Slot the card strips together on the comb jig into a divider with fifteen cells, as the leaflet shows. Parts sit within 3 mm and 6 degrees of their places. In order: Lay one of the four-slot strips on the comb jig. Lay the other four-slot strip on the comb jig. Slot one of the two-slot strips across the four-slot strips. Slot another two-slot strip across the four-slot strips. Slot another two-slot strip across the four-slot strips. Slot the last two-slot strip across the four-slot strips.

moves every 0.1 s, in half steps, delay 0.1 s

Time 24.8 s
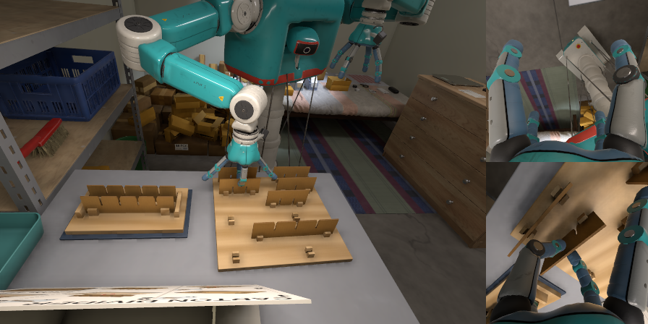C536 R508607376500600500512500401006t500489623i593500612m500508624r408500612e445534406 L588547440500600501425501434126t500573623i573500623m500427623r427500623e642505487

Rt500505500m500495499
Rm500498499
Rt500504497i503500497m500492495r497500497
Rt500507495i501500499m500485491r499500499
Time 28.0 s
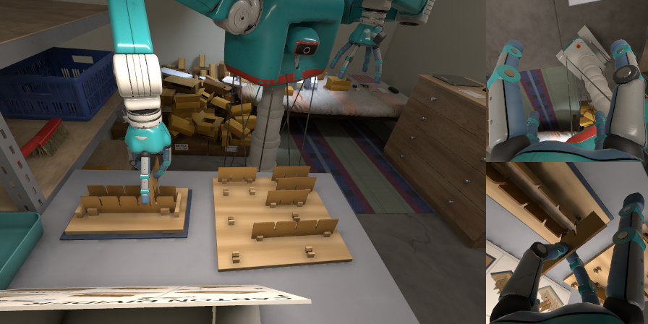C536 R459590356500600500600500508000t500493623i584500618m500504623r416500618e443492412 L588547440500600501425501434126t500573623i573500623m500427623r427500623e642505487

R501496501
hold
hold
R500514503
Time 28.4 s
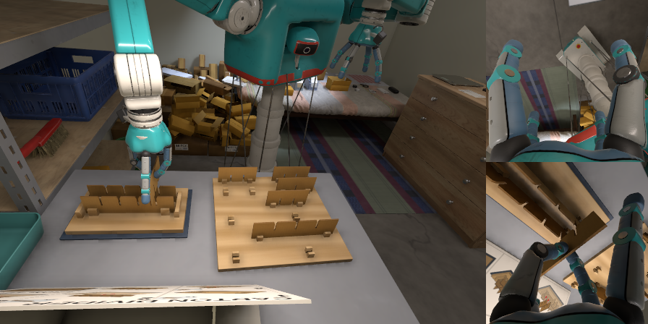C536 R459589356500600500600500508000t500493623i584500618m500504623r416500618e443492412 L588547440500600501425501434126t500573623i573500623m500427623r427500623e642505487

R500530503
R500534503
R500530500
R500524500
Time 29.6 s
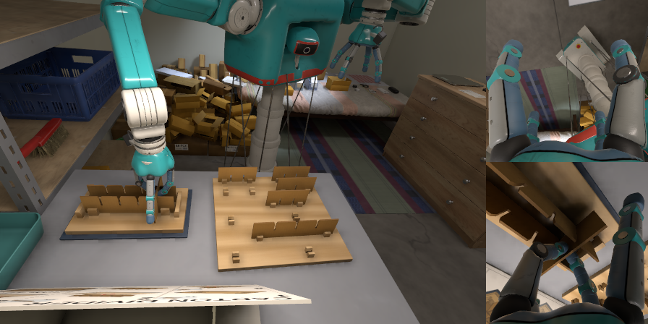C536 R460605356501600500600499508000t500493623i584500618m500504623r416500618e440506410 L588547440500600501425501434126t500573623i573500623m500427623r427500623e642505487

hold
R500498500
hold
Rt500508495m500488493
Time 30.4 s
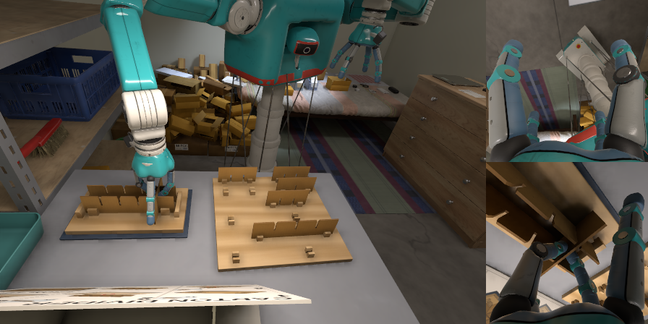C536 R460605356501600500600499508001t500491623i584500618m500506624r416500618e439507410 L588547440500600501425501434126t500573623i573500623m500427623r427500623e642505487

Rt500496499m500504499
R499494501t500491500i506500496m500511500r494500496
R499478501t500493501i505500496r495500496
R500458503500502500500t500497501i509500493r491500493
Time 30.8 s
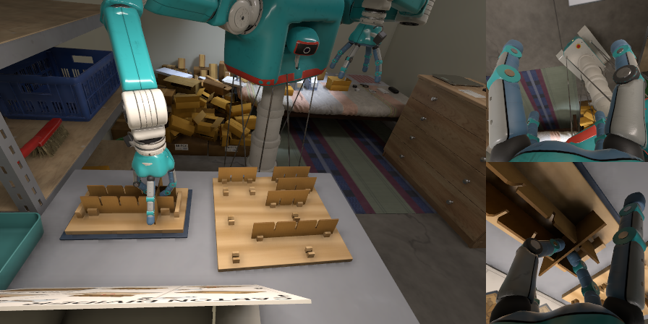C536 R460603356501600500600499508016t500483623i587500616m500513623r413500616e440505411 L588547440500600501425501434126t500573623i573500623m500427623r427500623e642505487

R510438509500516500500
R524426516500532500500
R543440530501548501500i503500497r496500497
R562460545501562501500i503500497r497500497
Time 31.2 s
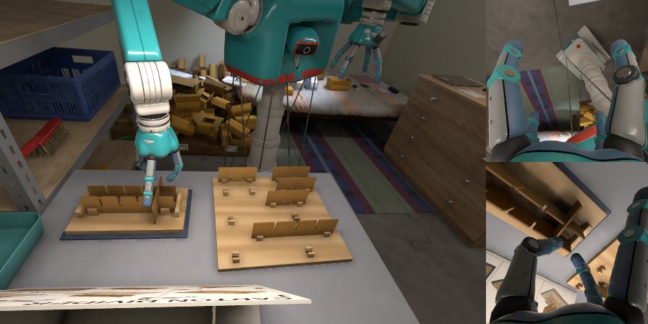C536 R464591359500600499600500491019t500484623i592500612m500517623r408500613e443494412 L588547440500600501425501434126t500573623i573500623m500427623r427500623e642505487

R572480551500566500500i503500497r497500497
R575494551500566500500i505500495r497500497
R576500553500568500500r494500495e511496494
R576500553500568500500e508504491
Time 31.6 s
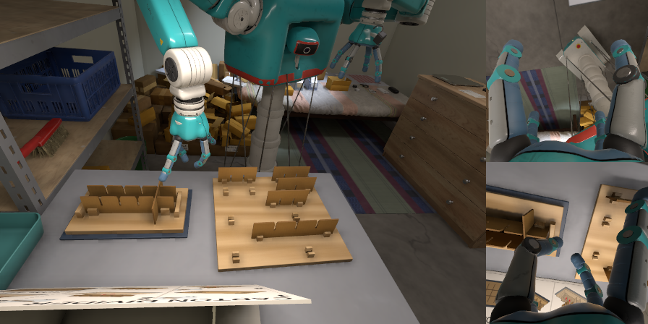C536 R482588371500600499580500439020t500484623i592500612m500517623r408500612e448485412 L588547440500600501425501434126t500573623i573500623m500427623r427500623e642505487

R574500550501564499500r497500497e495522490
R569500549501560499500r498500498
R562502545500558500500e445620496
R560506541500556500500r497500497e450648493
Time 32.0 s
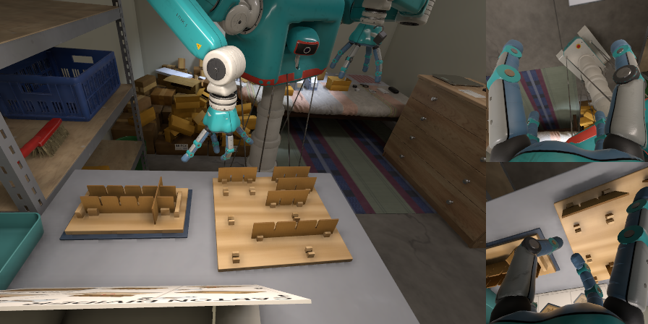C536 R497589382499600500544500410020t500484623i592500612m500517623r406500611e442499411 L588548440500600501425501434126t500573623i573500623m500427623r427500623e642505487

R557512535499552499500
R541520526500542500500
R524522516500530500500
R507512507
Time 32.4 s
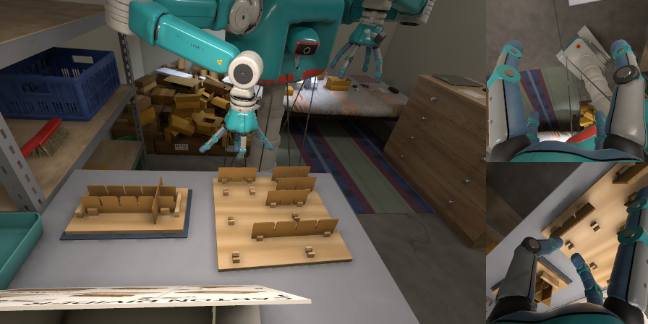C536 R507593387500600500514500401020t500484623i592500612m500517623r406500610e440519408 L588547440500600501425500434126t500573623i573500623m500427623r427500623e642505487

R500502503
hold
hold
R499516501
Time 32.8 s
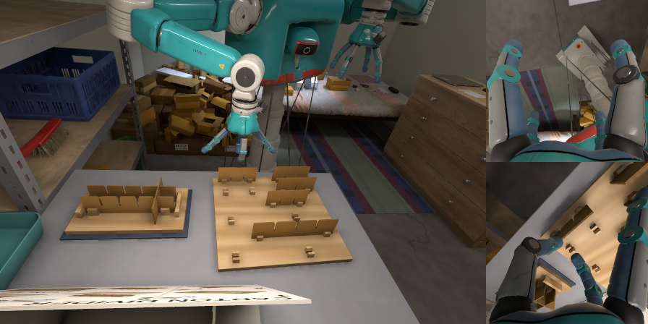C536 R507594388500600500513500401020t500484623i592500612m500517623r406500610e440520408 L588547440500600501425501434126t500573623i573500623m500427623r427500623e642505487

R499536501500502500500t500505500m500496500r498500498
R499546501t500506500m500495500
R499544501t500506500m500495500
R499538501t500506500m500495500
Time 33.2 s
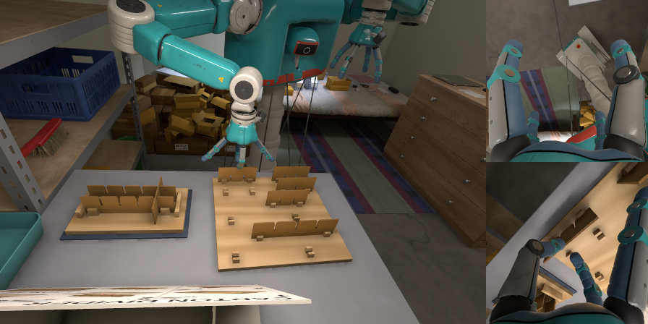C536 R507603388500600500512500401011t500489624i592500612m500513623r406500611e440528408 L588547440500600501425501434126t500573623i573500623m500427623r427500623e642505487

R499528501t500506500m500495500
R499514501t500506500m500494500
Rt500505500m500494500
Rm500494499
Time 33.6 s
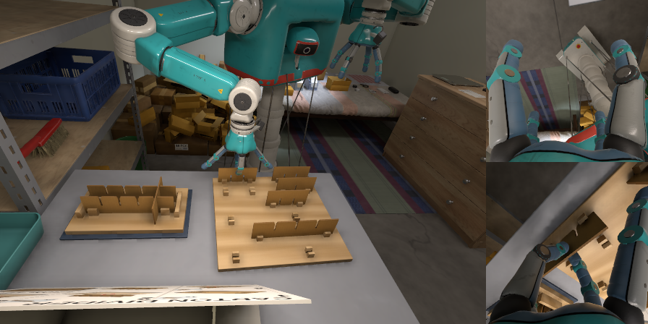C536 R507607388500600500512500401001t500495624i592500612m500509624r406500611e441531409 L588547440500600501425501434126t500573623i573500623m500427623r427500623e642505487

Rt500505497i503500497m500493496r498500498
Rt500509494i501500499m500487492r501500500
Rt500513491i498500501m500483488r503500502
R500494500t500512492i496500503r505500504
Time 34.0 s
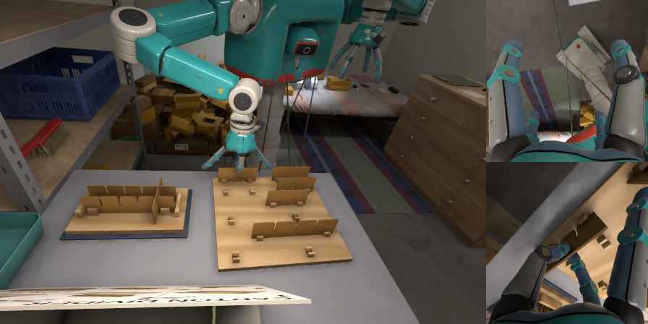C536 R507607388500600500512500401000t500496623i591500613m500507623r410500613e441531409 L588547440500600501425501434126t500573623i573500623m500427623r427500623e642505487

R500480500t500512493i496500503m500483489r504500503
R499460499i498500502
R496438499i499500501r502500501
R490422496500498500500
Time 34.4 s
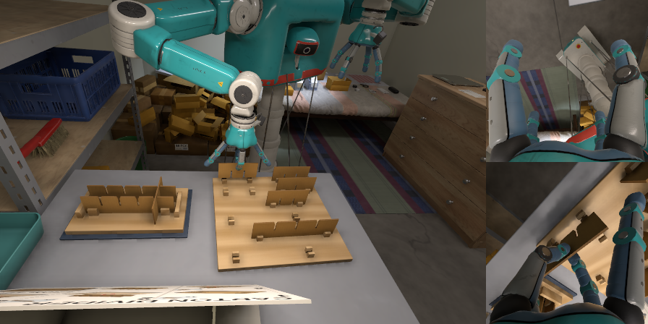C536 R506599387500600500512500401000t500496623i585500617m500507623r415500618e440524408 L588547440500600501425501434126t500573623i573500623m500427623r427500623e642505487

R477430490500484500500
R464444484503470500500
R461458481503464500500
R461472478501462499500e556352510
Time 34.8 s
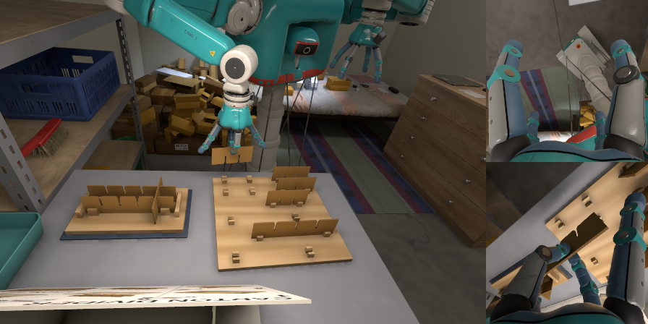C536 R501588385500600501527501404000t500496623i585500617m500507623r419500620e440507410 L587547440500600501425501434126t500573623i573500623m500427623r427500623e642505487

R459484477500464500500e553392510
R456486471499464499500e529436513
R442492469500454500500
R429494463500444500500
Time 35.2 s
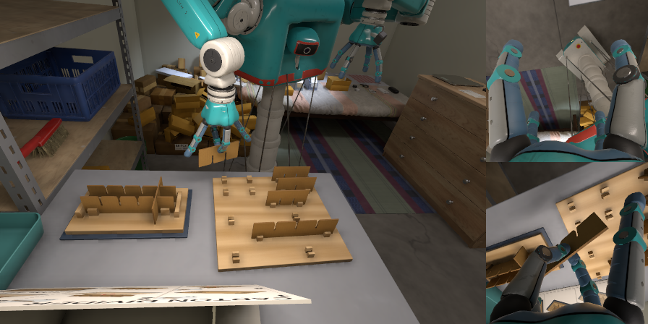C536 R489584378500600500558500418000t500496623i585500617m500507623r419500620e449482413 L588547440500600501425501434126t500573623i573500623m500427623r427500623e642505487

R426494460500438500500
R423494457500436500500
R423494457500438500500
R423494457500436500500
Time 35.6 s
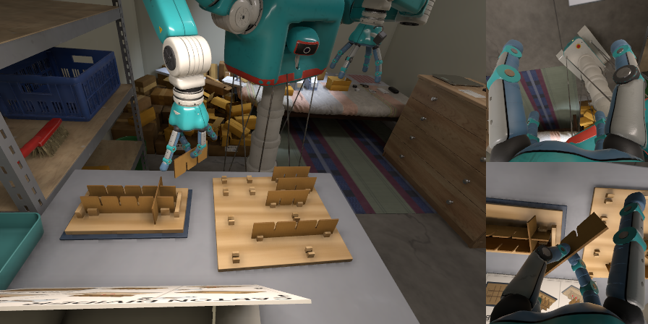C536 R475584370500600500585500448000t500496623i585500617m500507623r419500620e448481415 L588548440500600501425501434126t500573623i573500623m500427623r427500623e642505487

R424496459500436500500
R424498459500436500500
R427504461500444500500
R430514464500456500500
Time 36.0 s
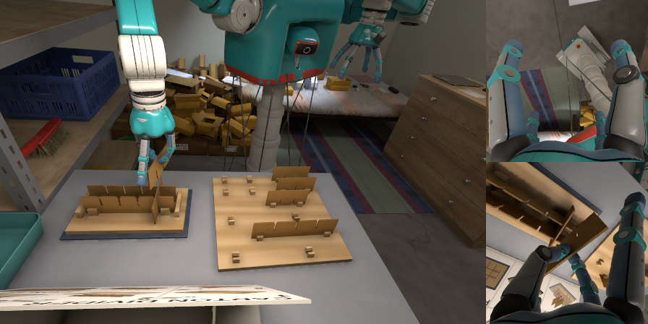C536 R458583360500600501600500492000t500496623i585500617m500507623r419500620e445484416 L588547440500600501425501434126t500573623i573500623m500427623r427500623e642505487

R450522474500474500500
R472526486
R490518493
R497506500
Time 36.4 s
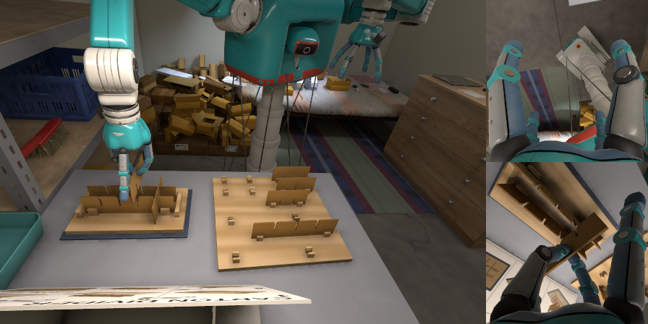C536 R449589355500600501600500508000t500496623i585500617m500507623r419500620e442492413 L588547440500600501425501434126t500573623i573500623m500427623r427500623e642505487

hold
hold
R499514501
R500530503499500499500
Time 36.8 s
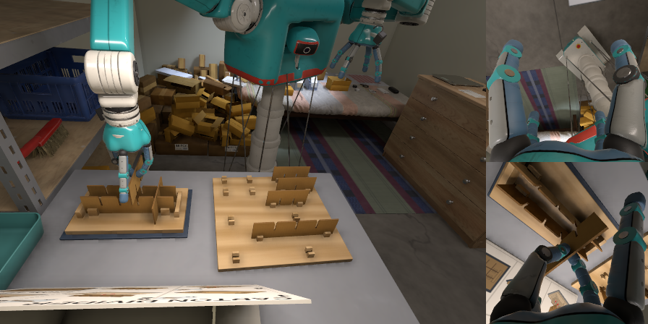C536 R449589355500600500600500508000t500496623i585500617m500507623r419500620e442492413 L588547440500600501425501434126t500573623i573500623m500427623r427500623e642505487

R499538504
R499536501499498499500
R499528501499498499500
R499520501
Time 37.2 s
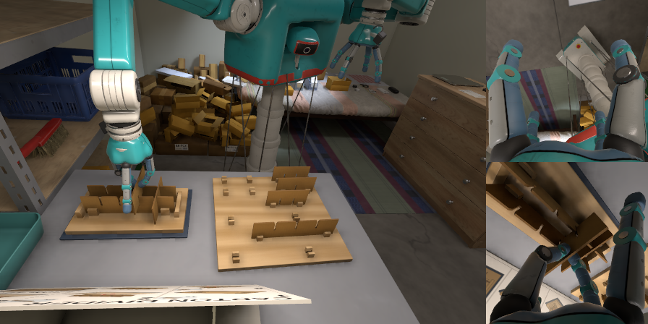C536 R449598356501600500600499509000t500496623i585500617m500507623r419500620e441499411 L588547440500600501425501434126t500573623i573500623m500427623r427500623e642505487

R499516501
R500518500
R500518500
R501516501
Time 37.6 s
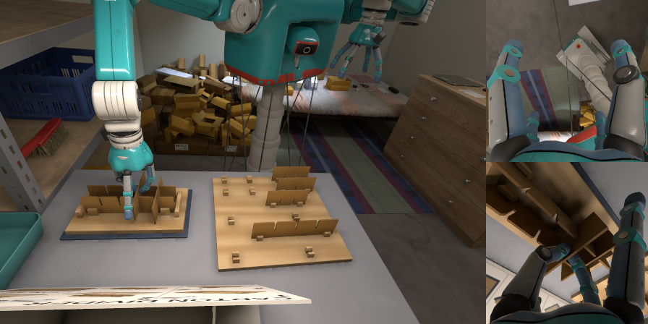C536 R449603356501600500600499509000t500496623i585500617m500507623r419500620e441502411 L588547440500600501425501434126t500573623i573500623m500427623r427500623e642505487

R501516501
R501516501
R501510501
R501504501
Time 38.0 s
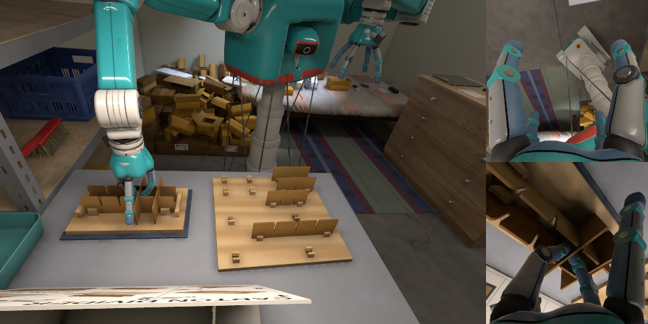C536 R449605356501600499600499508000t500496623i585500617m500507623r419500620e440504410 L588547440500600501425501434126t500573623i573500623m500427623r427500623e642505487

hold
hold
R501506501
R501510501501498501500
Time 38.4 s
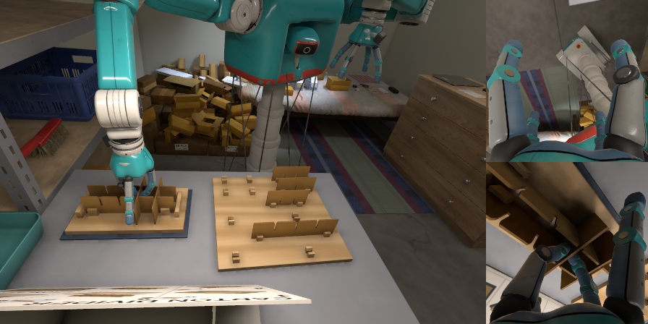C536 R449606356501600499600499508000t500496623i585500617m500507623r419500620e440504410 L588547440500600501425501434126t500573623i573500623m500427623r427500623e642505487

hold
hold
R503508503t500509494m500488493r497500498
R503506503t500503498m500496498r499500499
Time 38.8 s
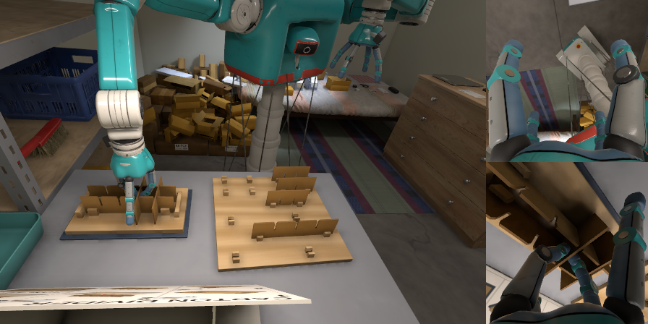C536 R449606356500600500600500509000t500496623i585500617m500507623r419500620e440505410 L588547440500600501425500434126t500573623i573500623m500427623r427500623e642505487

Rt500499500m500501500r499500500
Rt500498500m500502500
Rt500497500m500504500
R499496501t500497499m500505500
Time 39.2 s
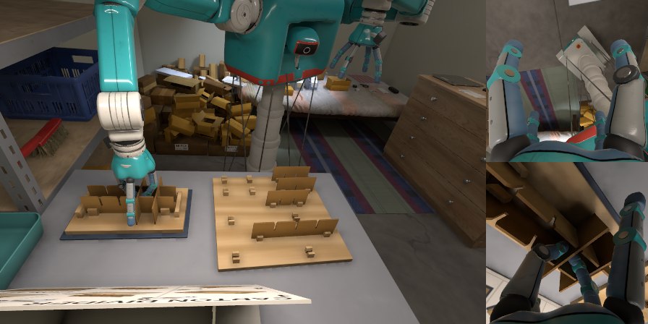C536 R449607356501600500600499509002t500493624i585500617m500508623r419500620e440505410 L588548440500600501425501434126t500573623i573500623m500427623r427500623e642505487

R499478501t500489499i505500496m500509500r492500495
R501458501500502500500i508500494m500507500r492500494
R517434502500514500500t500493500i506500495m500505501r492500495
R539418505500528500500r493500495
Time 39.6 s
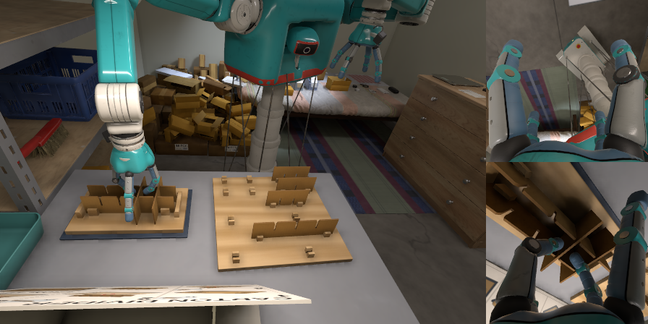C536 R451599356501600500600499505019t500483623i590500614m500516623r412500615e441499411 L587547440500600501425501434126t500573623i573500623m500427623r427500623e642505487

R576434509500542500500t500501500i504500496r492500494
R610464515500554500500t500501500i506500495r494500495
R625486516500560500500i505500496
R631496516503562500500r498500498
